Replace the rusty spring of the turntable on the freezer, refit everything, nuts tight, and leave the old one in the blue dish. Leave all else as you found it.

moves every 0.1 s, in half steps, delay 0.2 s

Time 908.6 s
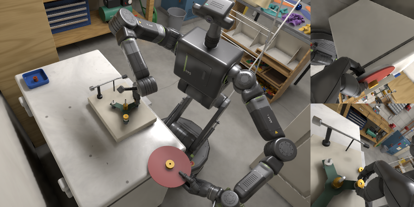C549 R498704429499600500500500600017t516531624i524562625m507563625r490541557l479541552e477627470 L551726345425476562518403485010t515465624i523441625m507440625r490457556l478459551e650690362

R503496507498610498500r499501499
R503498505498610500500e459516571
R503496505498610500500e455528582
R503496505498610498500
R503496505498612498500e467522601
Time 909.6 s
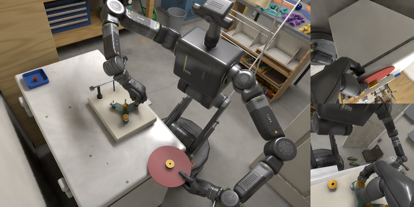C549 R498704430499600502592501460017t514531624i524562625m507563625r490542556l478542551e462634511 L551726345425476562518403485010t515465624i523441625m507440625r490457556l478459551e650690362

R503496503498572502500
R504496501500560502500
R502496502498550500500e537440500
R502496502498530500500e520468501
hold
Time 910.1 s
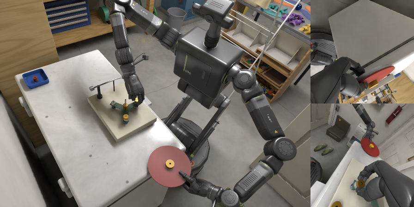C549 R498704430500600501548501412017t514531625i524562625m507564625r490543556l478542551e468623518 L551726346425476562518403485010t515465624i523441625m507440625r490457556l478459551e650690362

hold
Rt503512497i499494498 Li495531483
hold
hold
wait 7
Rt504512496m499496499
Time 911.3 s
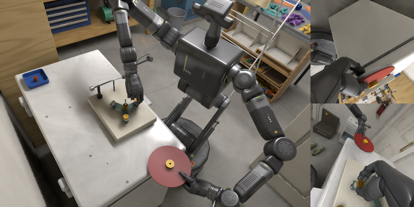C549 R498704430500600500536500407017t515531625i524562625m507564625r490543556l478542551e471619518 L551726345425476562518403485010t515465624i524441625m507440625r490457556l478459551e650690362

hold
hold
R502498502500492500500t503510497i499495498
R502498502500482500500t501504499i499498499m500499499
R502498502498458500500t499500500i500501500m500501500
R502498502498434500500t499499500m500502500
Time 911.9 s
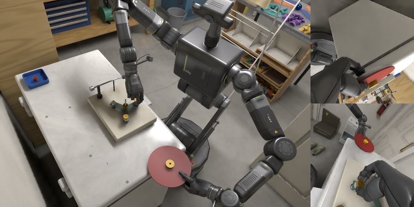C549 R498704430500600501540500408017t516531624i524562625m505563625r490543556l478542551e469622519 L551726345425476562518403485010t515465624i524441625m507440625r490457556l478459551e650690362

R499498504500412500500t499499500i500502500m500502500
R500498502500398500500t499498500i500503500m500503500 Lt507454472
R502498500500390498500t499497500i500504500m500503500
R502498500500388498500
R502498502500388500500r500499502l500499501e504512400
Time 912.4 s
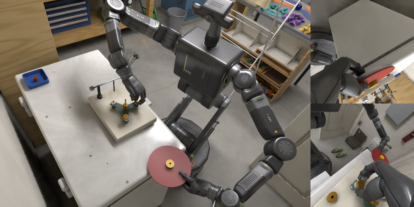C549 R498704430499600500585501447022t516528625i524565625m505566625r490543556l478542551e461637513 L551726346425476562518403485010t515465624i524441625m507440625r490457556l478459551e650690362

R501500504498390500500m501500500r500498503l500499503
R501498504500388500500r500499503 Li494530483
R501500504500390500500r500499506l501499506
R500498502500390500500l501499504e529498416
R499498504500390502500r500499505l500500503
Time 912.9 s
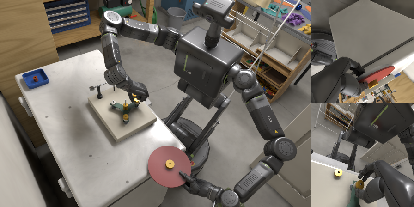C549 R499704430501600500586500551027t515526625i524567625m506568625r490541559l478540554e463642485 L551726345425476562518403485010t515465624i524441625m507440625r490457556l478459551e650690362

R499498504500390502500r500500502l500500502e541466436
R501498504500390502500r500500502e551440446
R499498504500390502500r500500501e554430459
R499500504500390500500e549436476
R499496504500390500500l501499501e535450490
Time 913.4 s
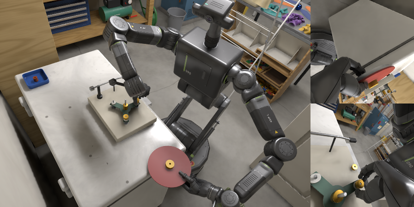C549 R499703429500600500514500599027t515526625i524567625m506568625r490541565l478540559e471635472 L551726345425476562518403485010t515465624i524441625m507440625r490457556l478459551e650690362

R499498504500390500500
R500498502498390500500e500482516
R499498504500390500500
R501496504500392500500
R501498504500392500500e475494554
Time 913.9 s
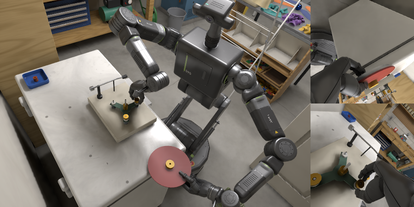C549 R498704429500600500425500566027t515526625i524567625m506568625r490540566l479539560e477625471 L551726345425476562518403485010t515465624i524441625m507440625r490457556l478459551e650690362

R500498502498390500500
R500498502500390500500 Lt507454472
R500498502500390500500
R499498504500392500500
R501498504498390500500
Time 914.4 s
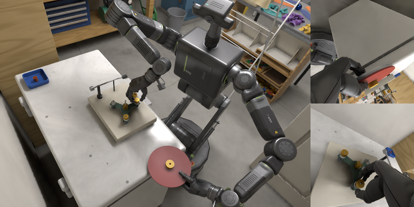C549 R498704429500600500404500473027t515526625i524567625m506568625r490540566l479539560e470625487 L551726345425476562518403485010t515465624i524441625m507440625r490457556l478459551e650690362

R501498504498392498500
R499498504498402500500e485546603
R498498502498410500500
R498498502498428500500
R498498502498460498500
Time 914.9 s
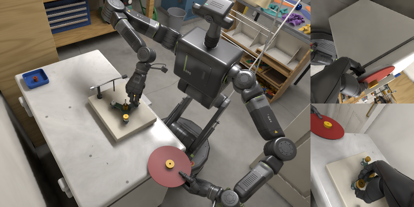C549 R499704430500600500474500404027t515526625i524567625m506568625r490540566l479539560e461638519 L551726346425476562518403485010t516465624i524441625m507440625r490457556l478459551e650690362

Lm498526484
hold
Lm498525485
hold
hold
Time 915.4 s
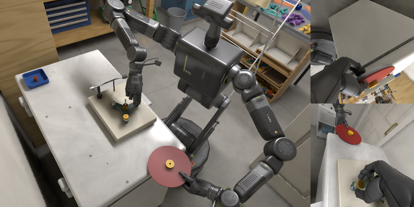C549 R498704430501600500499500400027t515526625i524567625m506568625r490540566l479539560e461640522 L551726345425476562518403485010t515465624i524441625m505440625r490457556l478459551e650690362

R500498502500508500500t500505499i500497500m500497500
R502498502500520500500t500506499i500496500m500496500
R501498504502542500500t500505500i500496500m500495500
R501498504502566500500t500499500i500496500m500495500
R502498502500588502500i500495500m499500500
R502500502500604502500t500503499i499499500m500498499
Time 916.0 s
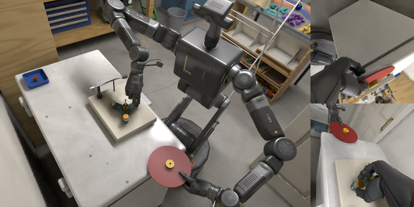C549 R498704430501600500484501401020t515530624i524564625m507565625r490540566l479539560e461639520 L551726346425476562518403485010t516465624i524441625m506440625r490457556l478459551e650690362

R500500502500612500500t501508498i499498499m500496498r500500498l500501498
R499498504500612500500t501512497i499496498m500494497r500500497l501500497e537458375
R499498504500610500500l501500497
R499498504502610502500m499494498r500500497l501500497
R499498506502612500500r500500497e543488411
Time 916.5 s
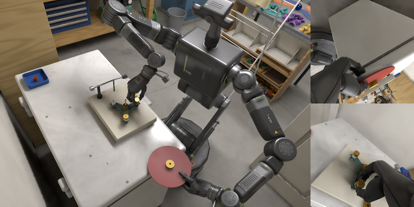C549 R499704429501600500409501460017t515531624i524563625m506564625r490540564l479539557e468628488 L551726345425476562518403485010t516465624i524441625m506440625r490457556l478459551e650690362

R499496506502612500500i499495499l500500498e547476431
R499496506500610502500r500500497l500500498e549468446
R501498506500610502500
R501498506500610500500t499510497r500501497l500501498e517504469
R501498506500612498500
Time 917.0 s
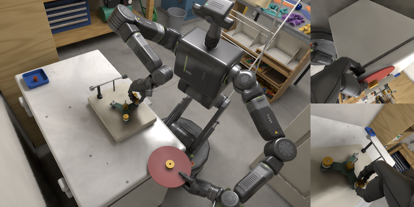C549 R498704429500600500416500554016t516531624i524562625m506563625r490540560l479539554e478623471 L551726345425476562518403485010t516465624i524441625m506440625r490457556l478459551e650690362

R501496506500612500500 Li493531483
R501498506500610500500m501497499r500501498l500501499e486514507
R503498507498610500500
R503498505498610498500
R503498505498610498500r499501499l500501499
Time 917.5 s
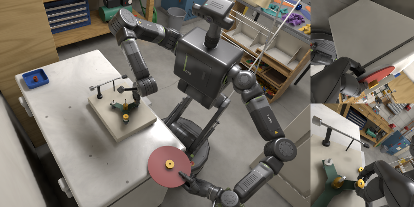C549 R498704429499600501490499599016t516531624i524562625m506562625r490541557l479540552e478626469 L551726345425476562518403485010t516465624i524441625m506440625r490457556l478459551e650690362

R503498505498612498500
R503496505498612500500e459516571
R503496505498612500500e454526586
R503498505498612500500
R503498505498612500500e467520601
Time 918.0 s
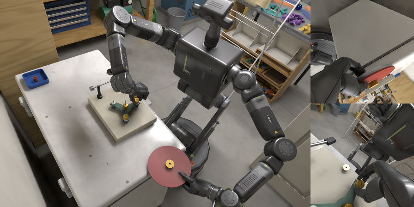C549 R498704430499600501583500556017t515530624i524561625m506562625r490542556l478542551e467630485 L551726345425476562518403485010t516465624i524441625m506440625r490457556l478459551e650690362

R502496502498612500500e474520607
R502496502498612500500e482518605
R502498502498612502500e494508599
R502496502496608501500
R502496502496590499500
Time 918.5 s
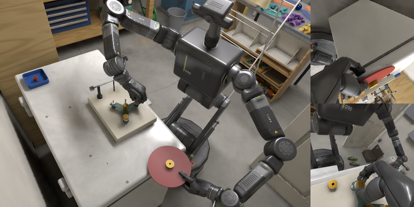C549 R498704430500600502592501460017t514530624i524561625m507563625r490542556l478542551e462634511 L551726346425476562518403485010t516465624i524441625m506440625r490457556l478459551e650690362

R502496502498570500500
R502498500500558500500t503511498r500501500
R502496500500552500500e535438498
R502496502500532500500
hold
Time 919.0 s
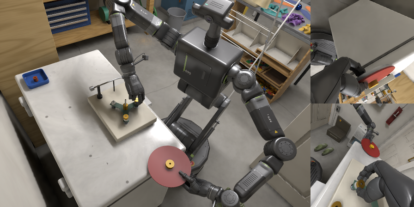C549 R498704430500600500549500413017t513530624i524561625m507563625r490543556l478542551e468623518 L551726346425476562518403485010t516465624i524441625m506440625r490457556l478459551e650690362

R500498502500502500500
Rt504511497
hold
hold
hold
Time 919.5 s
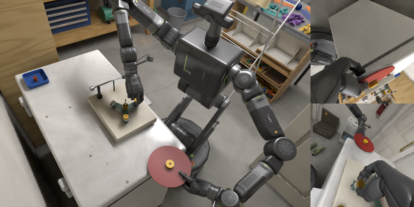C549 R498704430500600500536500407017t514531624i524562625m507563625r490543556l478542551e471618518 L551726345425476562518403485010t516465624i524441625m506440625r490457556l478459551e650690362

Li494531482
hold
hold
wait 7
R502498502500492500500t501508497i499497498m500497499
R502498502500480500500t500503500i500499500m500499500
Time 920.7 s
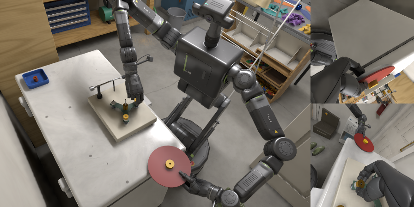C549 R498704430500600500536500407017t515531624i524562625m507563625r490543556l478542551e471618518 L551726345425476562518403485010t515465624i523440625m506440625r490457556l478459551e650690362

R502498502498458500500t500499500i500501500m500501500 Lt507455472
R502498502498434500500t500499500i500501500m500502500
R501500504500412500500t500499500i500502500m500502500
R500500502500398500500t500498500i500503500m500503500
R500498502498390498500t500497500i500504500
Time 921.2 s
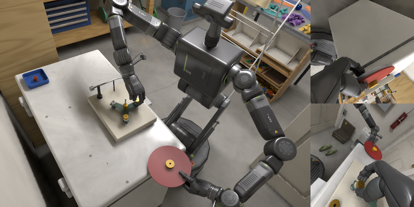C549 R498704430500600500567500426020t516529625i524563625m506565625r490543556l478542551e464630518 L551726346425476562518403485010t515465624i523440625m506440625r490457556l478459551e650690362

R502498502498390498500
R502498502500390500500i500502500r500499502l500499501
R502498502500388500500r500498504l500498504e513506396
R502498502500388500500t499500500r500497505l501497504 Lt506454472
R501498504500388502500r500499506l501499505
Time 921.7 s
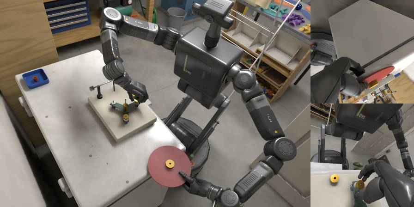C549 R498704430500600500599500513026t516526625i524567625m506568625r490542557l478541551e460641499 L551726345425476562518403485010t515465624i523440625m506440625r490457556l478459551e650690362

R499498504500390502500i499500500
R499500504500390502500r500500504l501500503e529496429
R499500504500390502500e541466436
R501498504500390502500l500500502e550436450
R499498504500390500500r500500501e552432461
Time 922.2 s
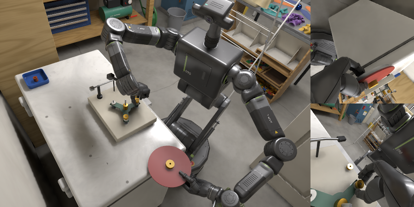C549 R499704429501600500543500591027t515526625i524567625m506568625r490541564l479539558e466642477 L551726345425476562518403485010t515465624i523440625m506440625r490457556l478459551e650690362

R499498504500390500500r500500501l500500501e547438476
R499498504500390500500e538448488
R499496504500390500500
R500498502500390500500
R499500504500390500500e492486527
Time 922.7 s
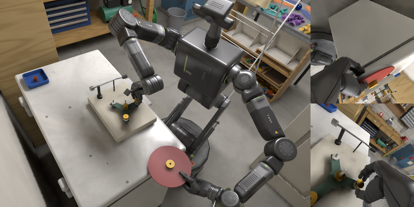C549 R498704430500600500448500585027t515526625i523567625m506568625r490540566l478539559e477627469 L551726345425476562518403485010t515465624i523440625m506440625r490457556l478459551e650690362

R499498504498390500500
R501496504498390500500
R502498502500390500500
R500498502500390500500
R500498502500390500500
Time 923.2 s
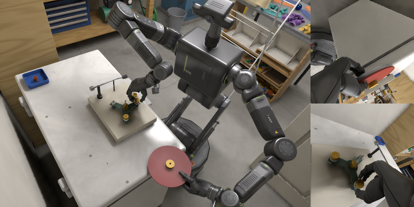C549 R499704430500600500400500493027t515526625i523567625m506568625r490540566l478539559e472624482 L551726345425476562518403485010t515465624i523440625m506440625r490457556l478459551e650690362

R499498504498390500500
R501498504498390500500
R499498504498392500500e472550625
R500498502498402500500
R498498502498412498500
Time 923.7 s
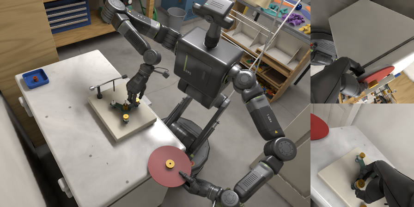C549 R499704430500600501451501413027t515526625i523567625m506568625r490540566l478539559e462634511 L551726346425476562518403485010t515465624i523440625m506440625r490457556l478459551e650690362

R498498502500428498500
R498498502498462500500
R500498502498488500500
hold
hold
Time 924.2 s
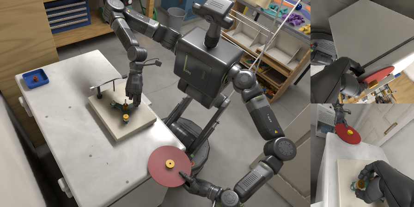C549 R498704430500600500499500400027t515526625i523567625m506568625r490540566l478539559e461640522 L551726345425476562518403485010t515465624i523440625m506440625r490457556l478459551e650690362

hold
R499498504500500500500
Rt500503500i500499500m500498500
R502498502500506500500t500506500i500496500m500495500
R502498502500518500500m500495500e503488488
R502500502500540500500t500505500i500496500m500495500
R502498502500564500500t500500499i500496500m500500499
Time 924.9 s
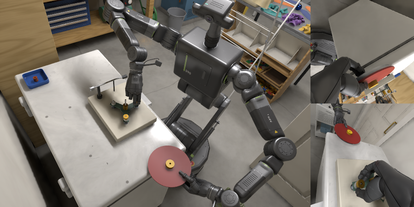C549 R498704430500600500495500400021t515529625i523565625m506565626r490540566l478539559e461640522 L551726345425476562518403485010t515465624i523440625m506440625r490457556l478459551e650690362

R502498502502586500500t501502499i501500500m500498499
R499500504502602500500t501507498i500499499m500495498r500500499
R499498504500610500500t502511498i499497499m499492498r500500497l501500497
R500498502500610502500t502512497i498495498
R500498502500610502500t501511497i499494498r500500497e542468380
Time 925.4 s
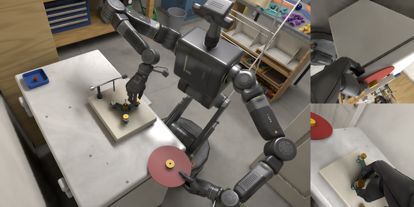C549 R499704430501600501432501426018t515531624i524564625m507564626r490540565l478539559e462633507 L551726345425476562518403485010t515465624i523440625m506440625r490457556l478459551e650690362

R499498504500612502500r500500497l501501497
R499498504500612500500i499495499e542486413
R499498504502610500500r500500497e543482430
R499498506502610500500r500501497l500500498e550470444
R499498506500612500500
